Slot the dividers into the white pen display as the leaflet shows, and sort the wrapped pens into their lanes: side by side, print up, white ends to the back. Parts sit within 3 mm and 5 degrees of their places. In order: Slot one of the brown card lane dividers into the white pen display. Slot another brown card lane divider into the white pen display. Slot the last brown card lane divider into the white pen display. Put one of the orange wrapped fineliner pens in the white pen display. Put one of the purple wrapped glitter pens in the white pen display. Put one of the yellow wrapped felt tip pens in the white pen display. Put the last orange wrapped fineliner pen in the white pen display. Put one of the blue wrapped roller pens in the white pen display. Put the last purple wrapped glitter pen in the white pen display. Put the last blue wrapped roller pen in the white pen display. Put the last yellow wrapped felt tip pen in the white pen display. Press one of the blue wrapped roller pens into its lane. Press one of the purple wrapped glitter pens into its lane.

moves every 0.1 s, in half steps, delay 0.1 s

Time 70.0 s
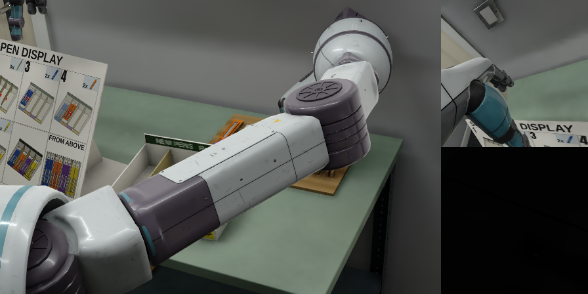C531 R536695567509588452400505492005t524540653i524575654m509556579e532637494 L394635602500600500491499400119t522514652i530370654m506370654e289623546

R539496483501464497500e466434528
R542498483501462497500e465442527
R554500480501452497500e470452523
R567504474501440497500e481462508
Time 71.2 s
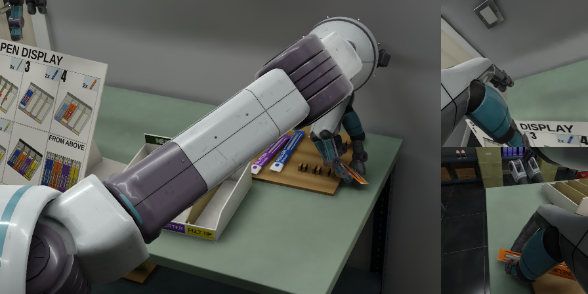C531 R555705560534588466421508440006t524540653i524576655m509556579e525626499 L394635602500600500491500400119t522514652i530370654m506370654e289623546

Rm500500501
hold
R498506501
R497510502
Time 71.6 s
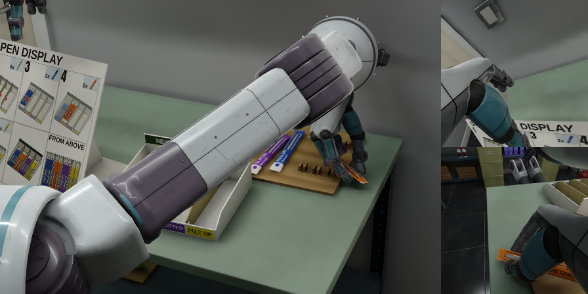C531 R555705561535588467421508439006t524540653i524576655m509556579e525626499 L394635602500600500491500400119t522514652i530370654m506370654e289623546

R495514503
R495512503
R497508502
R498504501t501505499
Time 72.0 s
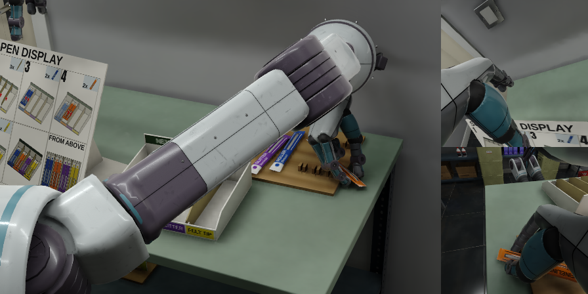C531 R554708561535588467421508439006t524540653i524576655m509556579e525627500 L394635602500600500491500400119t522514652i530370654m506370654e289623546

Rt500502500i500498500
Rt500499500i500501500
hold
Rt500499500i500501500
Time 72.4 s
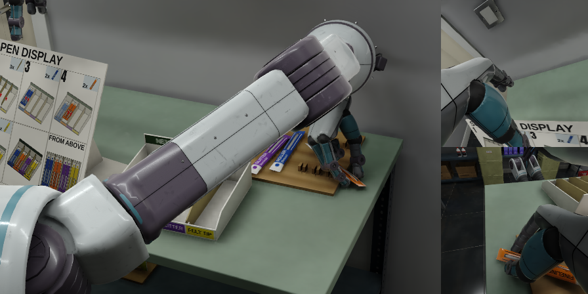C531 R554708561534588467421508439008t523538653i524577655m509556579e525627500 L394635602500600500491500400119t522514652i530370654m506370654e289623546

Ri500501500
Rt500498500i499503500
Rt500496500i499506500
hold
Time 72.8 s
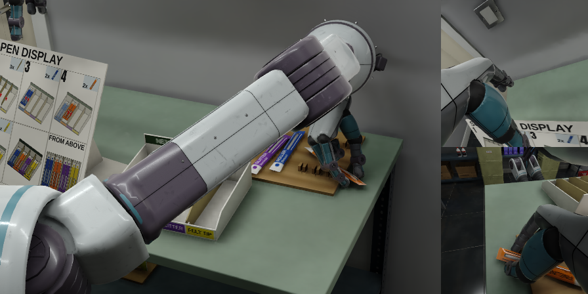C531 R554708561534588467421508439011t523536653i523579655m509556579e525627500 L394635602500600500491500400119t522514652i530370654m506370654e289623546

Ri499505500
hold
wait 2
R502486496507502507500
R507474493516506516500
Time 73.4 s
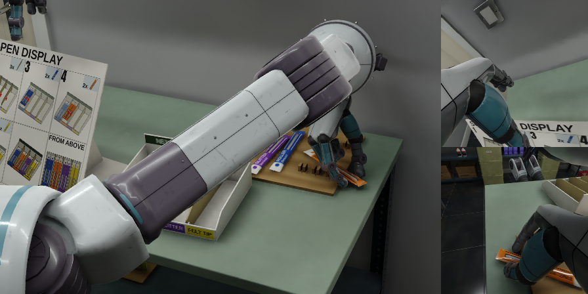C531 R554708561534588467421508439015t523534653i523582654m509556579e525626499 L394635602500600500491500400119t522514652i530370654m506370654e289623546

R516474481533510533500
R523486474545512547500t499500500i500499500m500499506
R525494473543512545500m500498509
R519498482533508533500t498499500m500498509
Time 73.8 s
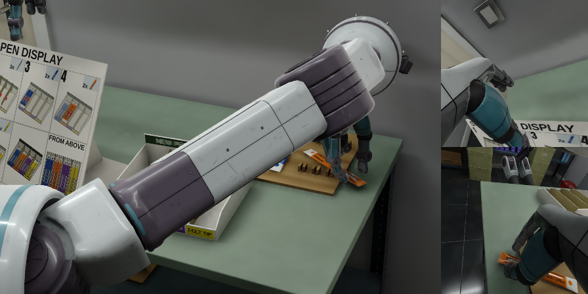C531 R556704558510599487416501446015t523534653i523584655m509555582e537628481 L394635602500600500491500400119t522514652i530370654m506370654e289623546

R507498493520504518500m500498505
Rm500500503
Rm500500503
hold
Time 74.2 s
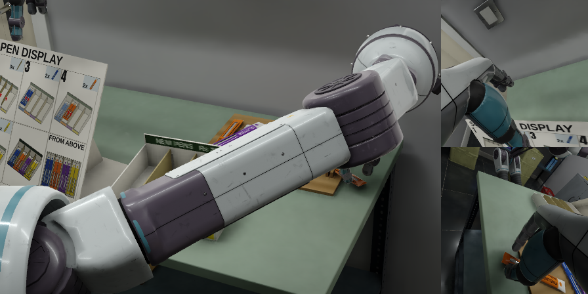C531 R557703557498600499415498448014t521533653i523583655m509553590e540630476 L394635602500600500491500400119t522514652i530370654m506370654e289623546

R502502499m500501502
Rm500501502
R502502499
R502502499
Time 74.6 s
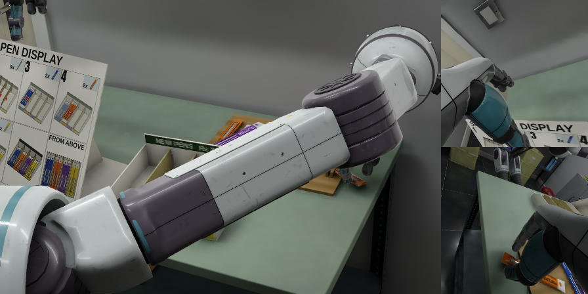C531 R558703557498600499415498448015t521533653i523583655m509554593e540630476 L394635602500600500491500400119t522514652i530370654m506370654e289623546

hold
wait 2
R500508500
R500514500500498500500
R500518500
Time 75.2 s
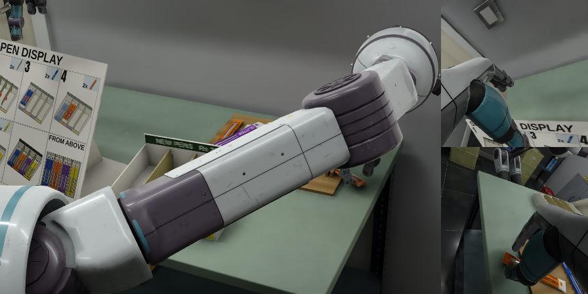C531 R558705557498600499415498448015t521533653i523583655m509554593e540630476 L394635602500600500491500400119t522514652i530370654m506370654e289623546

R501514502
R500508500
hold
Rt500502500i500499500
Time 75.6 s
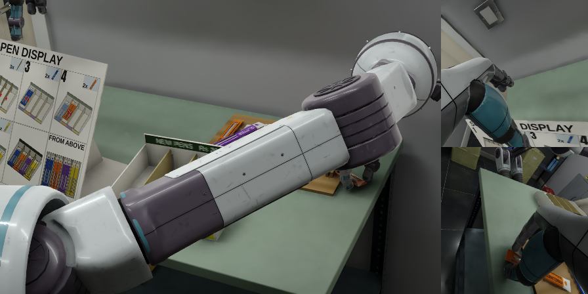C531 R558707557498600499415498447015t521533653i523583655m509554593e540631477 L394635602500600500491500400119t522514652i530370654m506370654e289623546

R500500500t500505500i501496500
Rt500505500
Rt500505500i501496500
Rt500505500i500496500
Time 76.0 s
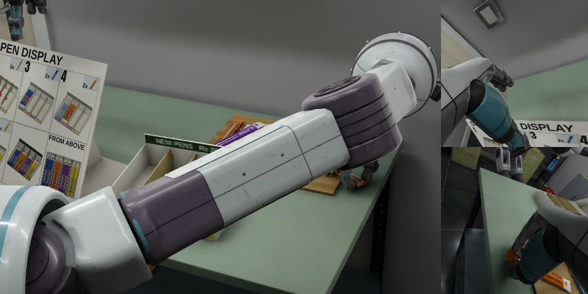C531 R558707557498600499415498447009t522537653i524580655m509554593e540631477 L394635602500600500491500400119t522514652i530370654m506370654e289623546

Rt500500499i499500500
Rt500505498i500495498m500500498
Rt501510497i502490497m500499496
Rt501514496i502487496
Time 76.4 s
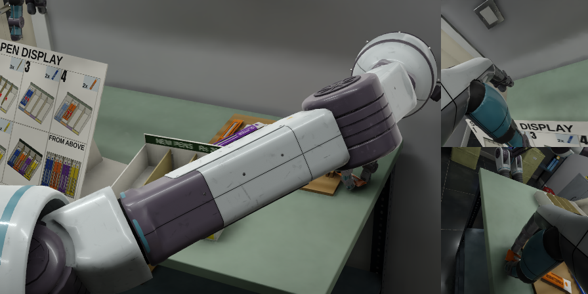C531 R558707557498600499415498447007t522539653i523578654m509554592e540631477 L394635602500600500491500400119t522514652i530370654m506370654e289623546

Rm500500496
Rm500500496
Rm500500496
Rt501512497m500500496
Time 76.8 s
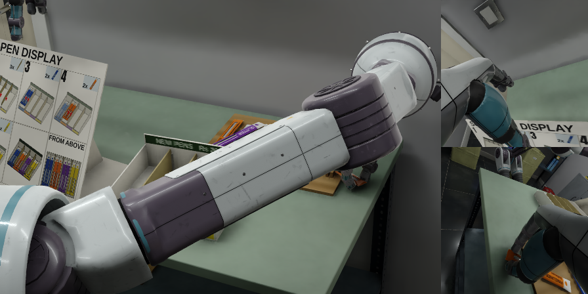C531 R558707557498600499415498447005t522540653i523578654m509554587e540631477 L394635602500600500491500400119t522514652i530370654m506370654e289623546

Rm500500496
hold
R498500501m500500496
R497498502
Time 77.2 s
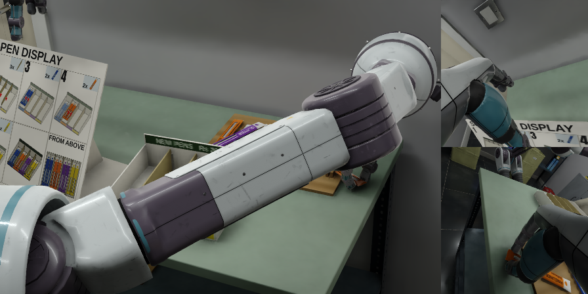C531 R558707557498600499415498447005t522540653i523578654m509554583e540631477 L394635602500600500491500400119t522514652i530370654m506370654e289623546

hold
Rm500502498
hold
hold
R500474500
